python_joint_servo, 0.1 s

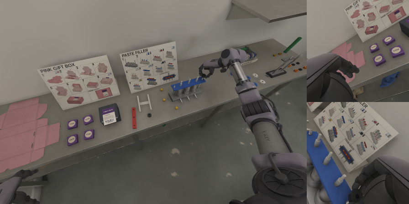R joints 30 55 62 69 -73 -38, 517 -662 173, 0 0 -100, 97 24 0, 21, tips 15 28 124, 22 64 125, 5 65 125, -12 43 56, -28 40 51. L joints 2 39 134 31 -92 26, 443 359 216, 0 0 -100, -100 0 0, 96, tips 15 12 123, 26 -105 124, 5 -106 125, -16 -106 122, -40 -102 103. Torso joints 526. Base. Head -34 58. Camera 217 -39 776, 44 -30 -85, -56 -83 0
right.servo_j([0.527, 0.966, 1.083, 1.209, -1.268, -0.662])
right.gripper.move(0.021)
right.move_thumb(0.015, 0.028, 0.124)
right.move_index(0.022, 0.064, 0.125)
right.move_middle(0.005, 0.065, 0.125)
right.move_ring(-0.012, 0.043, 0.056)
right.move_little(-0.028, 0.040, 0.051)
left.servo_j([0.041, 0.685, 2.347, 0.548, -1.611, 0.460])
left.gripper.move(0.096)
left.move_thumb(0.015, 0.012, 0.123)
left.move_index(0.026, -0.105, 0.124)
left.move_middle(0.005, -0.106, 0.125)
left.move_ring(-0.016, -0.106, 0.122)
left.move_little(-0.040, -0.102, 0.103)
torso.move(0.526)
base.move(0.000, 0.000, 0.000)
head.move(-0.592, 1.010)

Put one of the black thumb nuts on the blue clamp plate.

right.servo_j([0.514, 0.969, 1.100, 1.204, -1.258, -0.655])
right.gripper.move(0.006)
right.move_thumb(0.016, 0.041, 0.121)
right.move_index(0.022, 0.059, 0.124)
right.move_middle(0.005, 0.058, 0.122)
right.move_little(-0.027, 0.039, 0.051)
left.servo_j([0.040, 0.686, 2.347, 0.548, -1.610, 0.460])
